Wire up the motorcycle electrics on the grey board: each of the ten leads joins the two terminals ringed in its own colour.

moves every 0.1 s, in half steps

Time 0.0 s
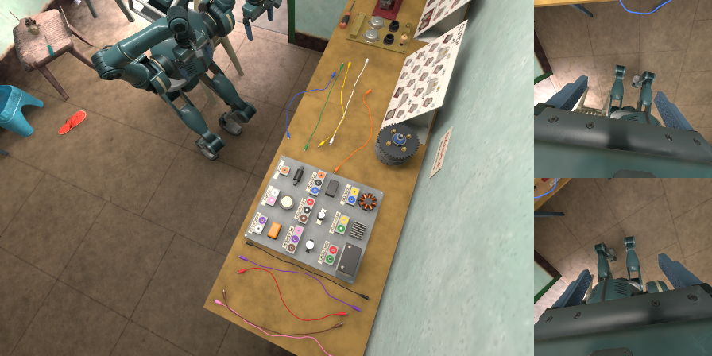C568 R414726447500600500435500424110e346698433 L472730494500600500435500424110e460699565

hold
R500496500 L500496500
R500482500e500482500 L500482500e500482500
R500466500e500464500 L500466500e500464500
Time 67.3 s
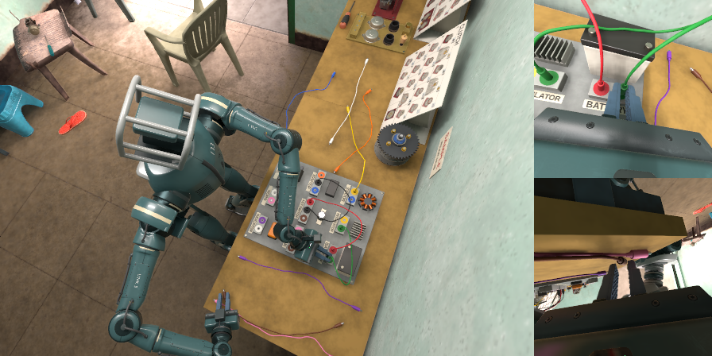C568 R431804252490558581401500487017e372744231 L529795283572562468459500409010e494728369

R500518500 L503520500
R500510500500500500483 L501530502501500502500
R502506499 L498544501502500506500
L497552502504500509500
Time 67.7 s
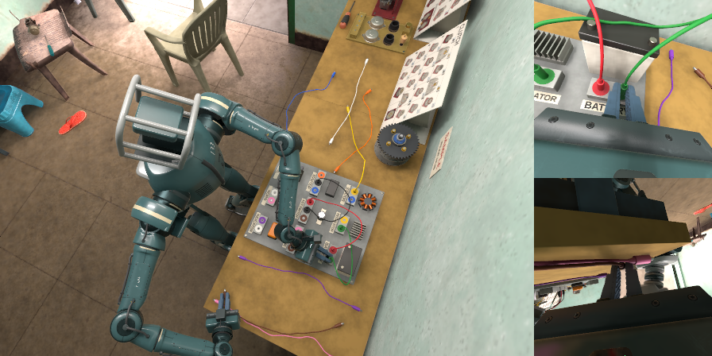C568 R432805252490557581401500488009e373744230 L530798283573560467459500409010e494732369

L495546503
L495548503
hold
hold
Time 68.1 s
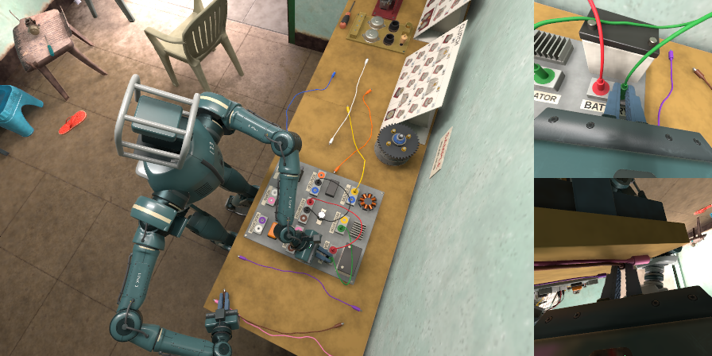C568 R431805252490557581401501488009e373744230 L530798283573559467459500409010e495732369

hold
R502506499
hold
L495548503506500513500
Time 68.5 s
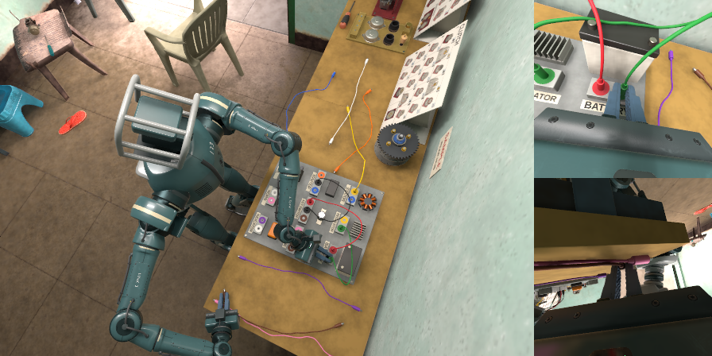C568 R431805252490557581401501488009e373744230 L530798283573559467459500409010e495732369

hold
hold
L497530502503500505510
L497512502503500500507
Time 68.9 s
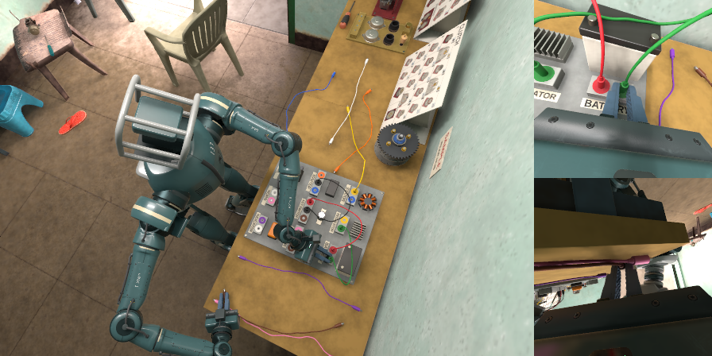C568 R431805252490557582401500487009e373745230 L529799284574559467459500409017e495733368

L501500502502500499500
R502504499 L503496500e498490501
R503494500489498498500 L500494500e497488500
R507476503478492496500 L497492500
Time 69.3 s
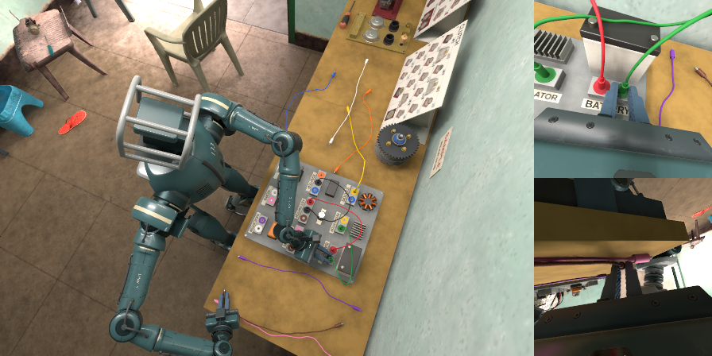C568 R432804252489561578401500486009e372744231 L530798284574559468459501409017e494731368

R510450508472488495500 L489488505503494508500
R514432512469486495500 L476478512506488515500
R521420517465484493500 L461462518509482523500
R532416521464482491500e519470499 L451446524510478528500
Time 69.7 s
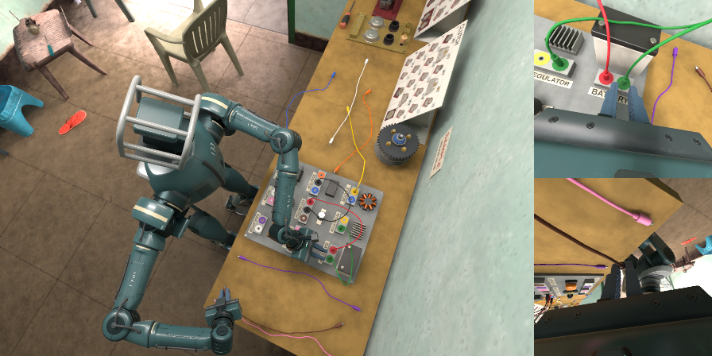C568 R436789255485579559403500475009e369742231 L523791287568570478469500405017e494727369

R545422529467484491500 L452428529509476530500
R556432539469484490500 L459414529507476531500e491452511
R565446544468484489500 L477408533506476530500e494454519
R573460549466484487500 L491412543505476531510e501462526
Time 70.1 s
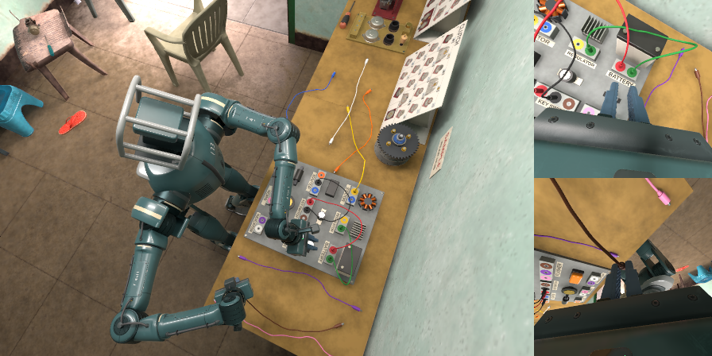C568 R449775264486592536407500463009e381733230 L516773294553584493487500401017e492718371

R580474554468484486500 L504430565503476532500e515470546
R582484555470484485500 L515452585502478530500
R582486555469484483500 L522472594502476530500
R582488555470484482500e592452533 L525486598500476532500
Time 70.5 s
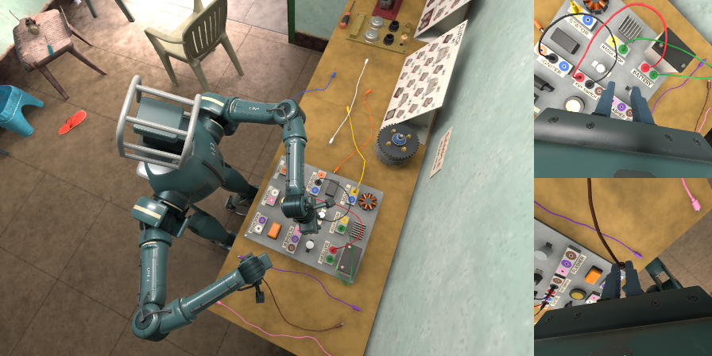C568 R466771276494599511412500452009e401723234 L520763312532595502505500400027e497713384

R582490555472484481500e588452541 L526496599497476531500
R584492553472484481500 L525498602496476529500
R584502553471486479500 L525500602496476529500
R580518551471484479500 L527500601495476531500e516516589
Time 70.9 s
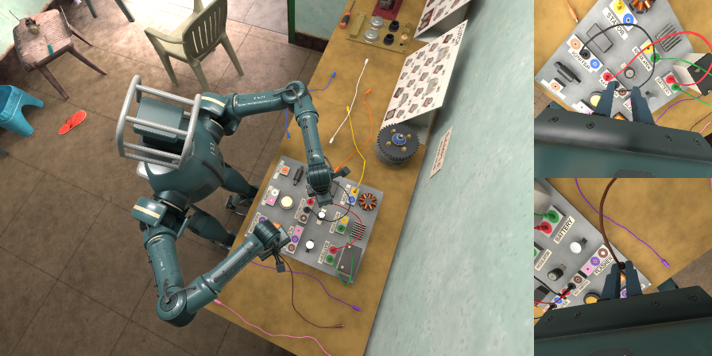C568 R485770288508599489419500442009e421714244 L525763334510600502523500403027e504716403

R568544545472484478500 L529500600493476532500e510516588
R556566534474484477500 L526498599492478530500e505518587
R535580519473484475500 L526498599491478529500
R516580506474484477500 L527500598488476528500
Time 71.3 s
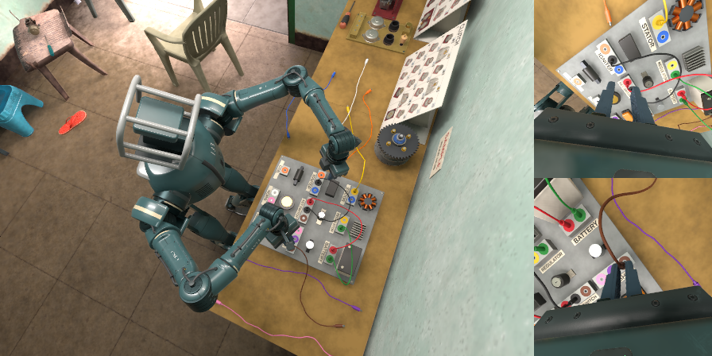C568 R495785294527592471426500433009e434714253 L531762356488599494540500408027e505720423

R506564501478486479500 L529502600488476528500
R500542500486490483500e514506510 L526504599488476528500
R497522500491494491500e506500505 L525512598485476528500
L525520598484478526500
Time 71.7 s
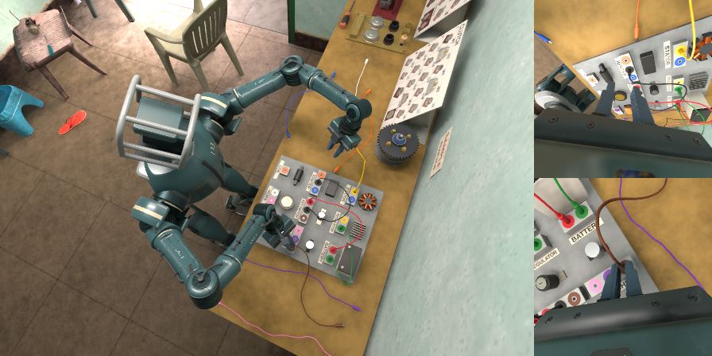C568 R495792294538586465431501428009e437716255 L535764375472594482554500416027e502727440

R500500500500500500500 L524536593483478524500
L521550585482476523500
L517566576480476524500e478536549
L513576567480476524500
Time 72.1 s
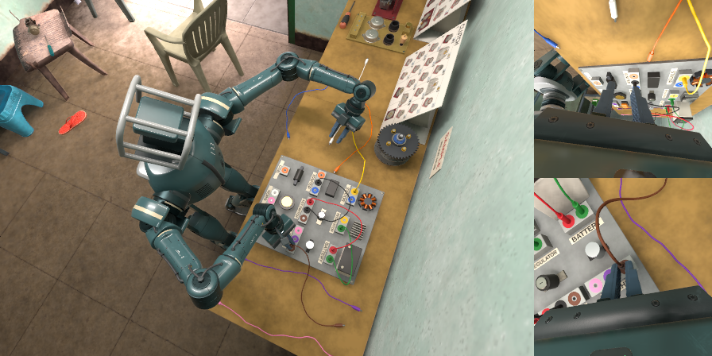C568 R495792294538586465431501428009e437717255 L540776395459582460570500428027e497736452

L509582557479476522500
L507586551478476521500
L504582544477478519500
L504574537477478516500
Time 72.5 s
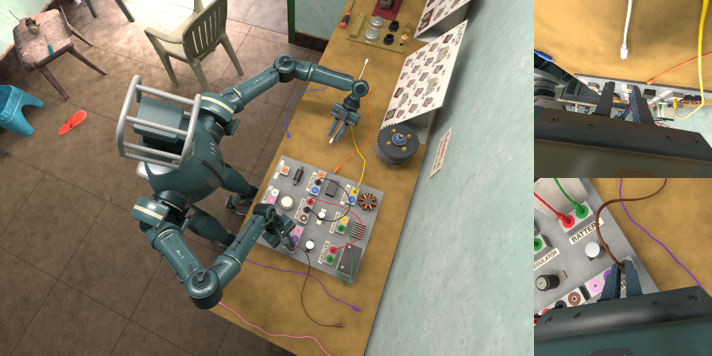C568 R495792294538586465431501428009e437717255 L541794406456567440581500441027e493746459

L503556525479480512500
L502538516482484510500
L500520507490490507500
hold
